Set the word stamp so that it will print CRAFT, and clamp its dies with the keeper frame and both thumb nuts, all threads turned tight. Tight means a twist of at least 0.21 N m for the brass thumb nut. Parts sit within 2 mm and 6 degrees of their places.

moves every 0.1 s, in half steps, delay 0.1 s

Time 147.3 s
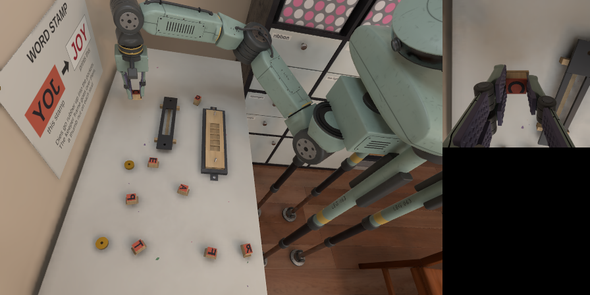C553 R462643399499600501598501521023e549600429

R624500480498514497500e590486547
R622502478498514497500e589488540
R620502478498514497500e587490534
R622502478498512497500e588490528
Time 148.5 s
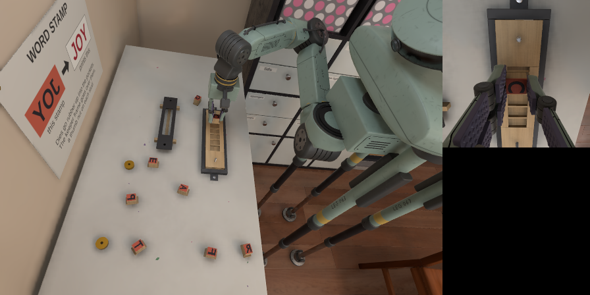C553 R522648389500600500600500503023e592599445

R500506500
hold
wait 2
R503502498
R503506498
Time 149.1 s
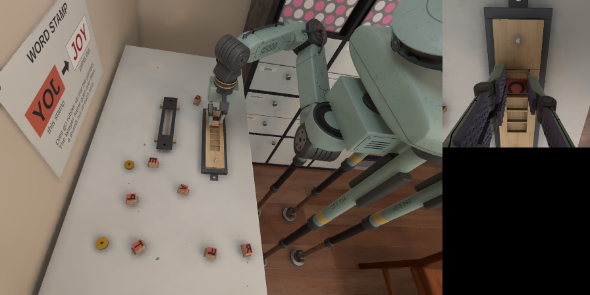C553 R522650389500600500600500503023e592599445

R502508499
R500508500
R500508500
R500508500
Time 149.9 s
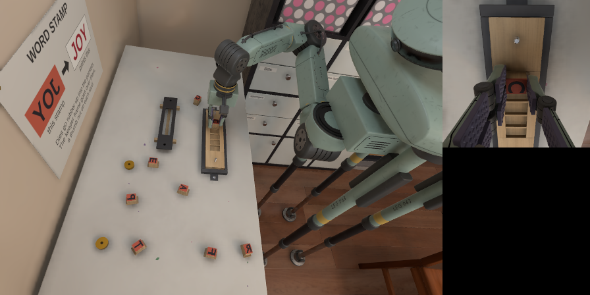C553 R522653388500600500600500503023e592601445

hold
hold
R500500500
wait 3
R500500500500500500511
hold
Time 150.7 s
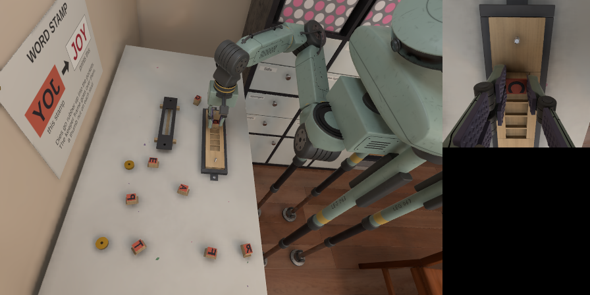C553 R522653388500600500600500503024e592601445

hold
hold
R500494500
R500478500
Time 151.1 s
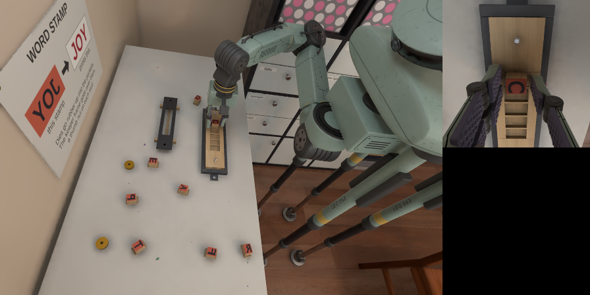C553 R522653388500600500600500503034e592601445

R501468494500500500510
R498472481500494500500
R496482460500486500500
R494488431502474499500
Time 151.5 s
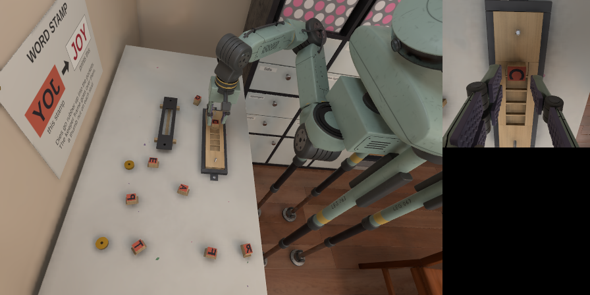C553 R522647384500600500600500508034e588598444

R493492407502462499500
R495496390500450500500e387512479
R500500383497442500500e377520469
R505502379497436500500
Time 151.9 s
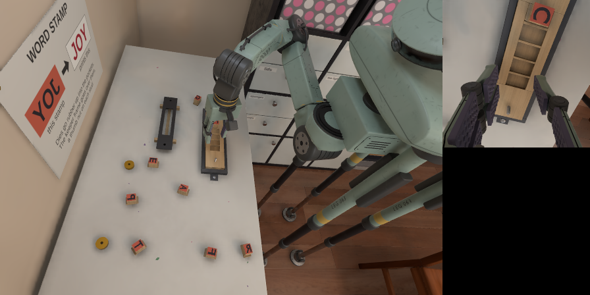C553 R521646365500600501593500536044e573597440

R510500383500436500500
R516500381500434500500
R519500384500436500500
R523500383497434500500
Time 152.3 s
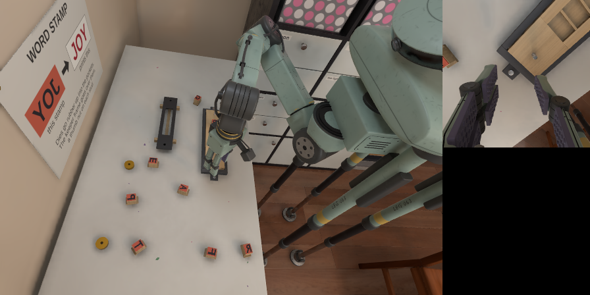C553 R524646337500600501561499579044e543596423

R527500382497434500500e405508404
R533500383497436500500e404524393
R538500389499438498500e419520386
R542500388500438500500
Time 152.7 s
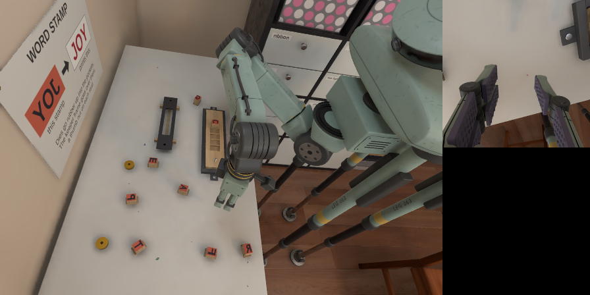C553 R531646312501600501518499598044e524599400

R544502394498442501500
R545506404497452500500
R540512421497464500500
R528518445498476501500
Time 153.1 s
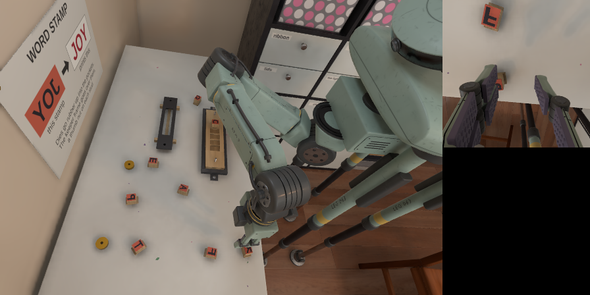C553 R541647291500600501481499598044e515599376

R517520469498486501500
R507512487
hold
hold
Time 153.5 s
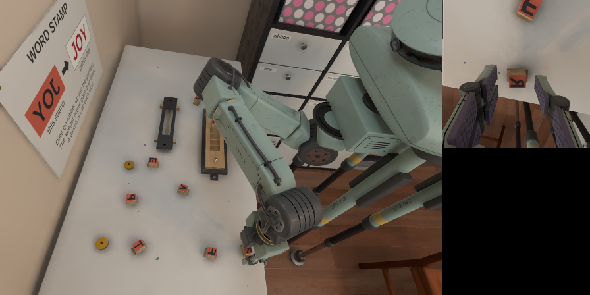C553 R543650287499600500475499597044e514600371

hold
hold
R497514502
R495526504499500498496e498508507
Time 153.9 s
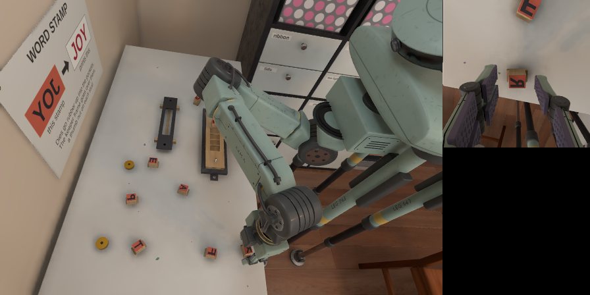C553 R543650287499600500475500597044e514600371

R497530502
R500528500500500500490
R500522500
R499514498
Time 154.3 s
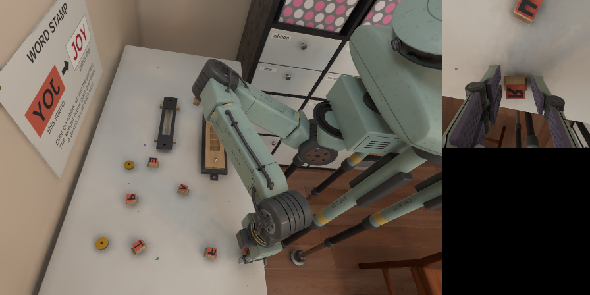C553 R543657287500600500475500597034e513602372

hold
hold
R500500500500500500478
hold
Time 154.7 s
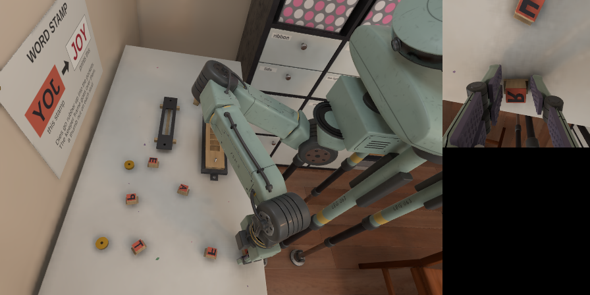C553 R543658287500600500475500597031e513603372

hold
hold
hold
hold
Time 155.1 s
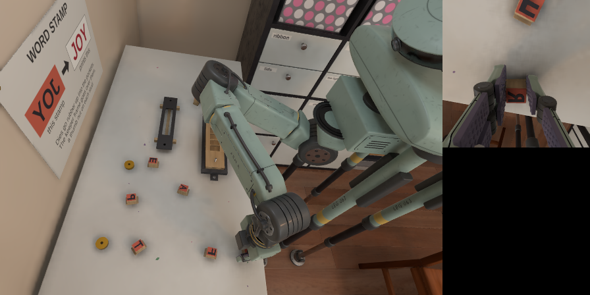C553 R543658287500600500475500597023e513603372

hold
hold
hold
hold
R500470500
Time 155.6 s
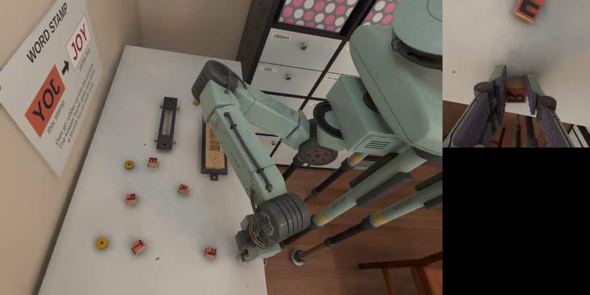C553 R543658287500600500475500597023e513603372

R500444503
R495438514500496500500
R487452528500490500500
R473468556502482499500
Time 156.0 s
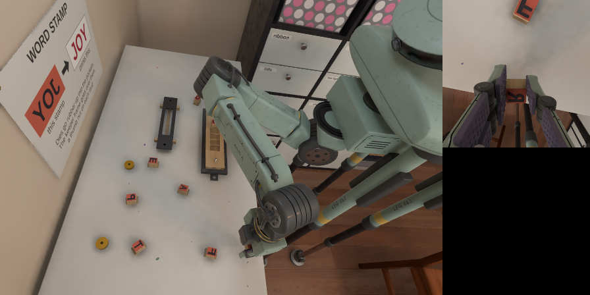C553 R542647289500600500473500596023e515600375

R464478584502472499500e511526583
R459490603502462499500e523528604
R459496610503454500500e538518617
R462500614503448500500e556506621
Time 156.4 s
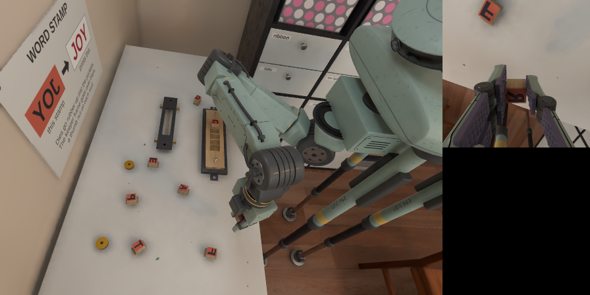C553 R534643307501600499451501587023e519605397

R464502619503442500500e576496623
R470500617503442500500e585494616
R473500622503440500500e599494611
R478500621503442500500e605498599
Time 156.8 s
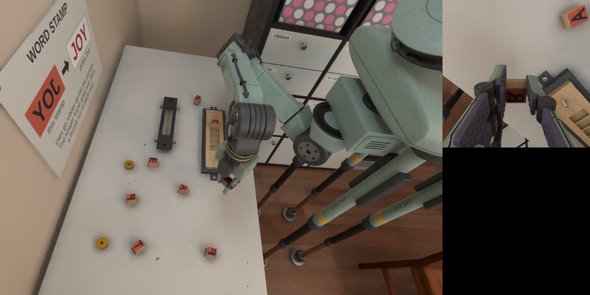C553 R527643332500600499420500560023e537605422

R481500622503442500500e613498590
R485500621502444499500e617498576
R489500623502446499500e623494564
R493502615503456500500e617492549
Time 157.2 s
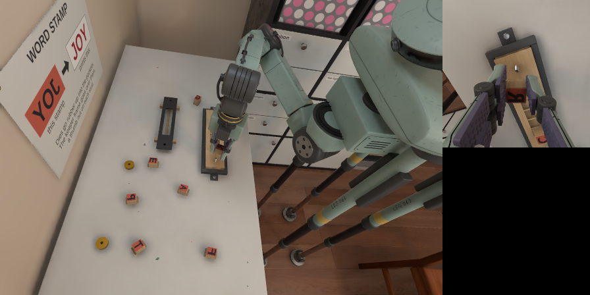C553 R523643359500600499402500522023e563605440

R496502602503466500500e603492534
R499504574503478500500e576492519
R500506548502486499500e546496510
R499520521
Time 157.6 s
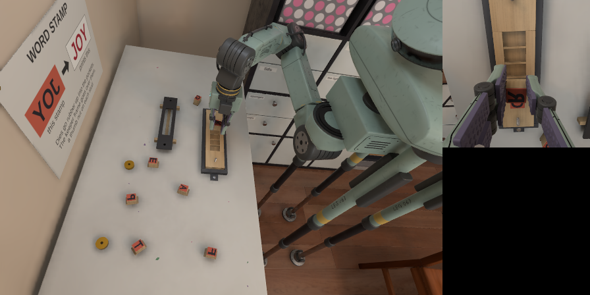C553 R523644378500600500400500500023e579605445

R499536506
R499534498
R499522498
R500512500
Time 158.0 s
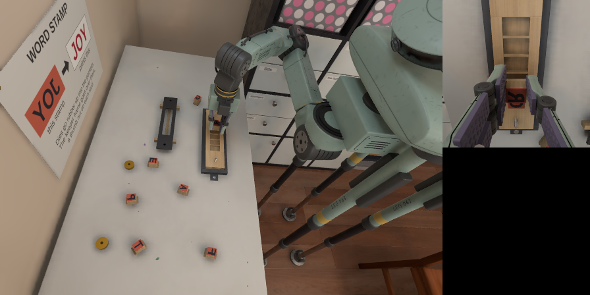C553 R522650379501600500400501498023e579608446

hold
R500500500
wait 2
R500502500
R502504499498498501500
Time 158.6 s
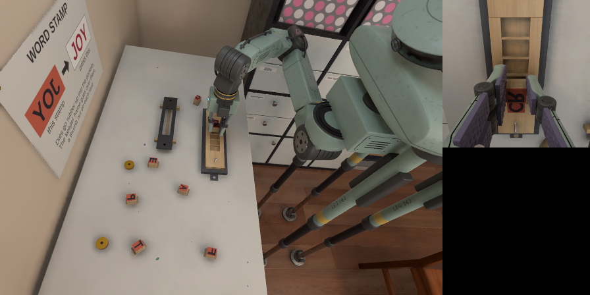C553 R522651379500600500400500498023e579608446

R502506499
R500508500
R500508500
R500508500
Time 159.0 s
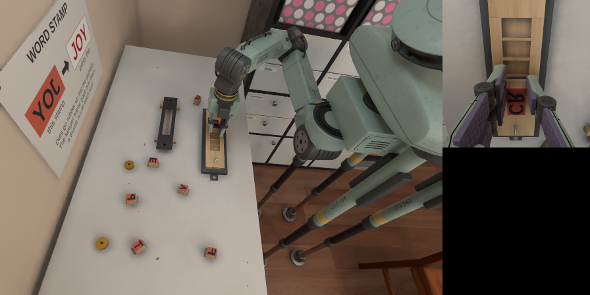C553 R522652379500600500400500497023e580610447

R500506500
R500504500
R500502500
hold
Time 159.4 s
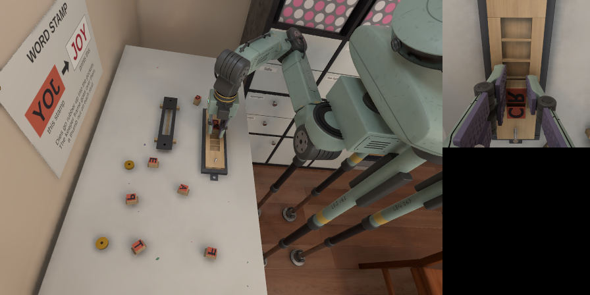C553 R522654379500600500400500497023e580610447

hold
R500500500500500500511
hold
hold
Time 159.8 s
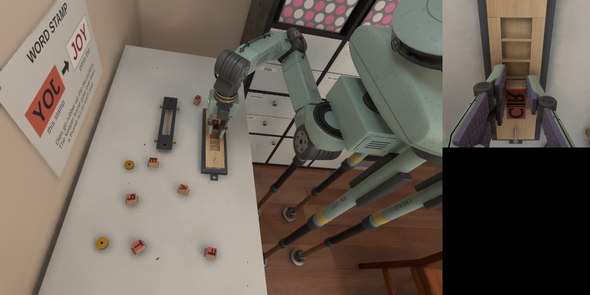C553 R522654379500600500400500497026e580610447

hold
R500498500
R500482500e502486496
R500464497500502500510e502474493
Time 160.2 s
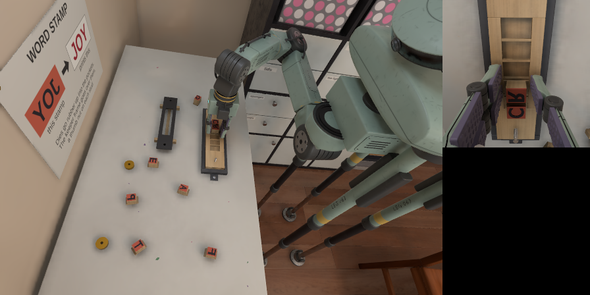C553 R523653379500600500400500497034e580610447

R495466486
R488476471500504500500
R477486444500506500500
R466490420500510500500e424454458
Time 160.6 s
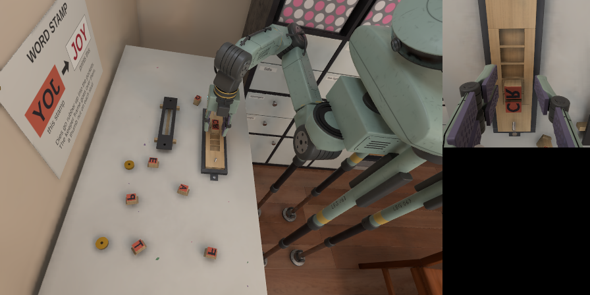C553 R521647375500600500400500500044e577605445

R458496404500514500500
R452498393500518500500e389478439
R452500390500520503500e387492433
R454502392498520501500e388508428
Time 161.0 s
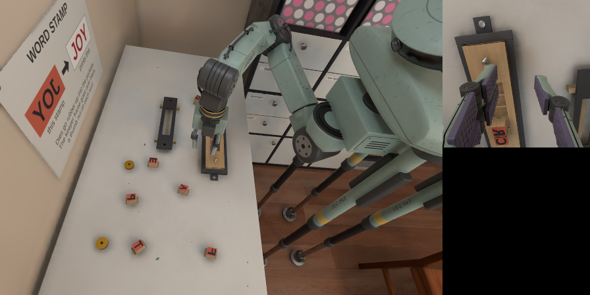C553 R510646351500600501401500513044e551597430

R457504396498518501500e402508427
R462510408498514501500e425500429
R470518432e453496446
R481522459498504501500
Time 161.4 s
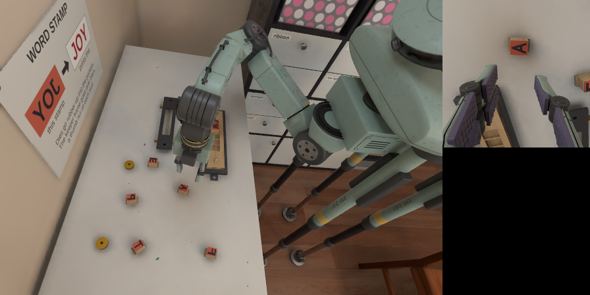C553 R503647333501600501403500522044e537597417

R492516483
R498506497498502501500
R500500500
hold
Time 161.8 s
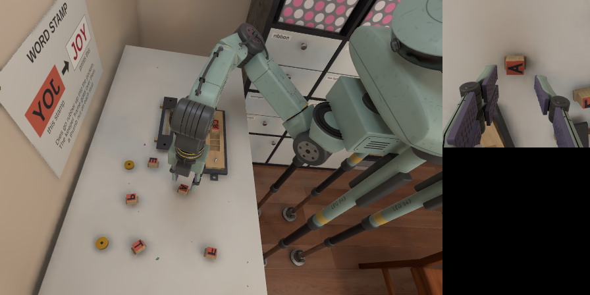C553 R501650329500600500403500524044e533597413

R500502500
R502514499
R502526499500500500496e490524503
R502530499e488530504
R500528500500500500491
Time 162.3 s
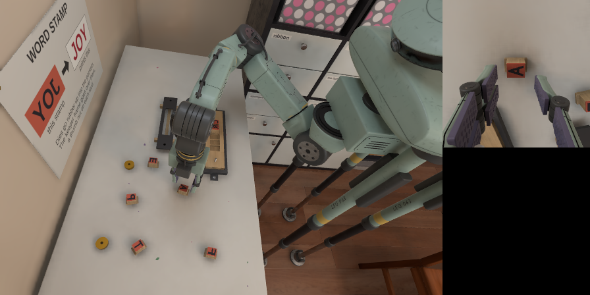C553 R502654329500600500403500524041e531601414

R501520502
R501514502
R500506500
hold
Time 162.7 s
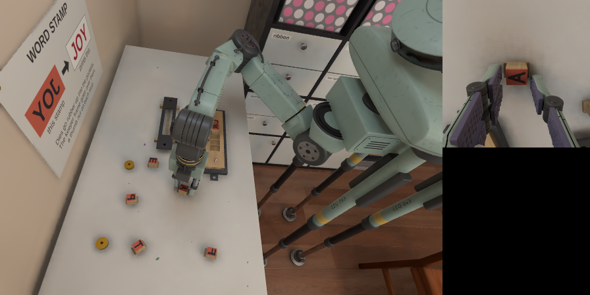C553 R502657329500600500403500524034e531603414

R499500498500500500478
R500500500
hold
hold
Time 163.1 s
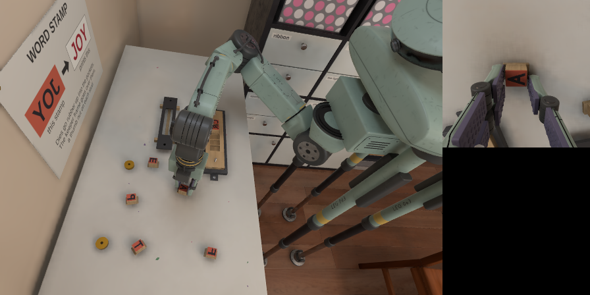C553 R502658329500600500403500524023e531603414

hold
hold
hold
hold
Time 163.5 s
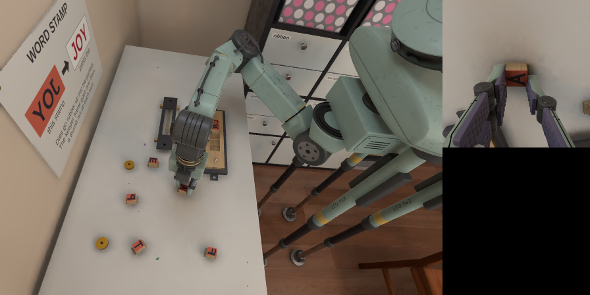C553 R502658329500600500403500524023e531603414

hold
hold
R500472500
R500444500500502500500
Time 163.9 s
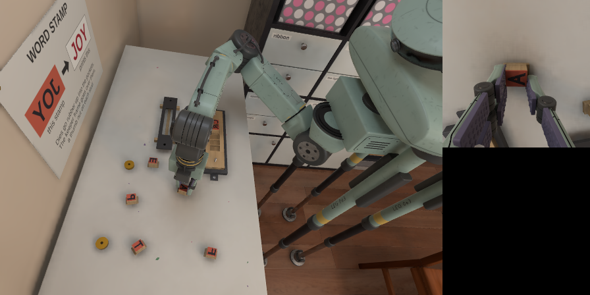C553 R502657329500600500403500524023e531603414

R502438503500510500500e513466497
R505450509500524500500
R509464518500548500500e516488511
R512478526500568500500e518498519
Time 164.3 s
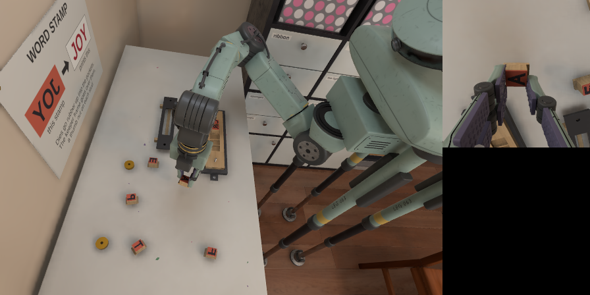C553 R502645330500600500407500536023e534597414

R517490535500582500500
R522496544500588500500e535498536
R526498553500594500500e546500543
R527500560499594498500e551504546
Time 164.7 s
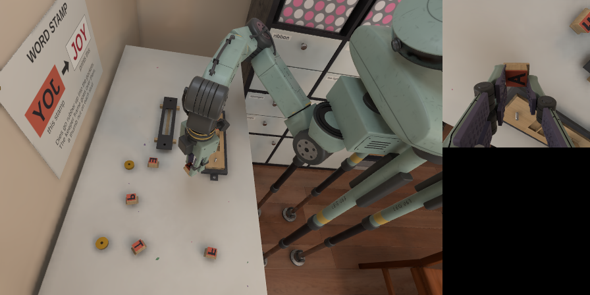C553 R507643340499600500453500588023e542596422

R530500561499594498500e554504547
R528502559502592499500
R528502559502594499500e559500540
R528500559500594500500e564504539
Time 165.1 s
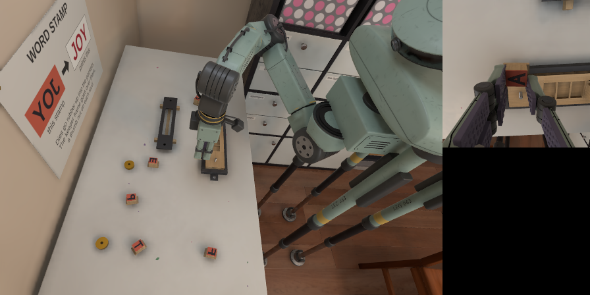C553 R512643351500600501511499599023e552596430

R528500562500594500500e575492535
R530500561499594498500e569504533
R527500555499594498500e564504526
R522500548500592500500e565492518
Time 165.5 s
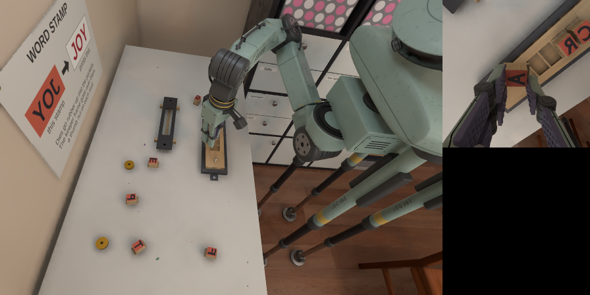C553 R519643366500600499579500561023e570597439

R518500539502586499500e548496513
R516502531502578499500e540496509
R509504521500556500500
R505506514500536500500
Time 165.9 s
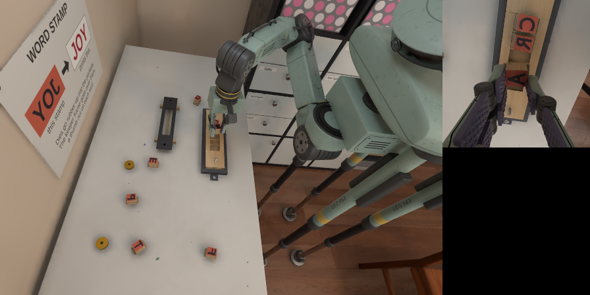C553 R523643373500600500599500511023e580595441

R502520506500518500500
R501536502
R500536500
R500524500
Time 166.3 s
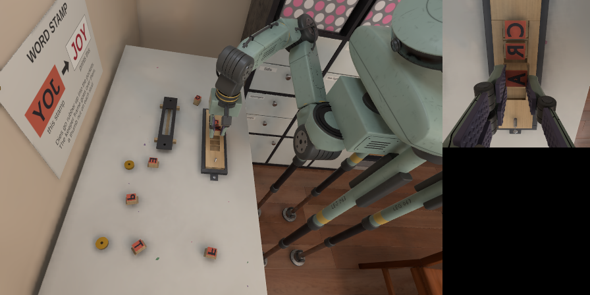C553 R523649373501600500600499503023e581596442

R500510500
hold
hold
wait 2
R497504500
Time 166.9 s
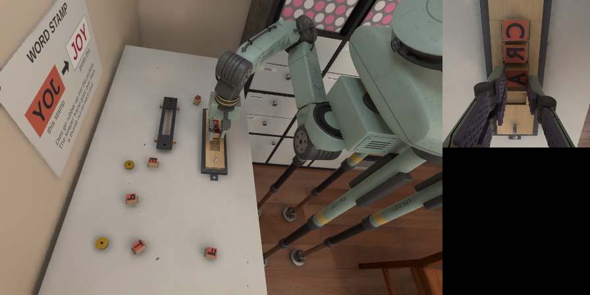C553 R523651373500600500600500503023e581597442

R497506500
R498506501
R500508500
R500508500
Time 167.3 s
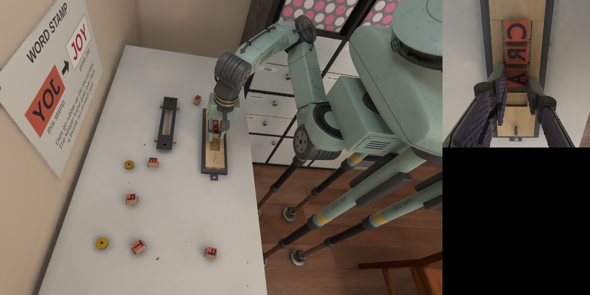C553 R523652373500600500600500503023e580598442

R500508500
R500508500
hold
R500502500
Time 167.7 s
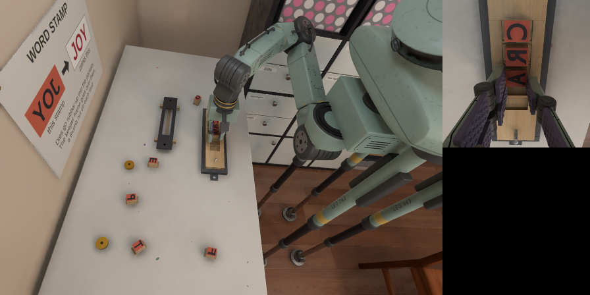C553 R523654373500600500600500503023e580598443

hold
hold
R500502500500500500511
hold
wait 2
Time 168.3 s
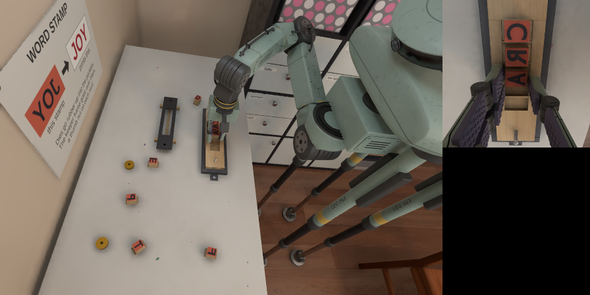C553 R523654373500600500600500503034e580598443

hold
hold
R500490500
R500470500
R501464494500494500510
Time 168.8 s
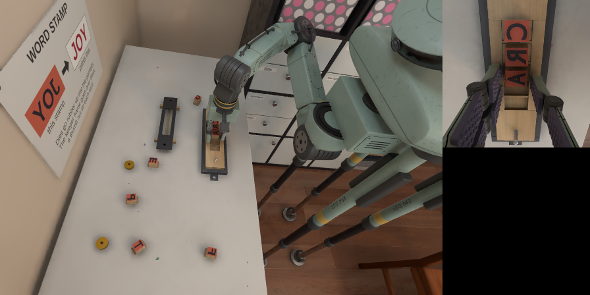C553 R523652373500600500600500503034e580597442

R501472484500484500500
R497482467500464500500
R495490445500440500500e438504485
R496496427500422500500e418508475
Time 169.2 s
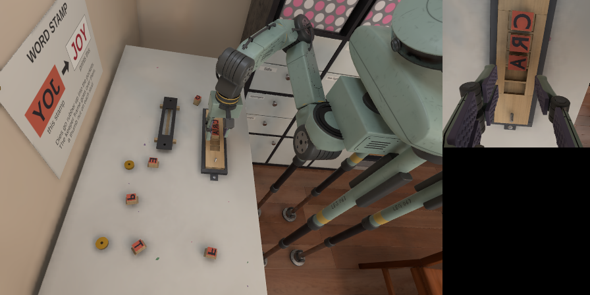C553 R522647370500600500599500517044e577597441

R497498408500410500500e398512463
R497498398500404500500e386514452
R497500398500406500500e389514442
R497500398500404500500e392516432
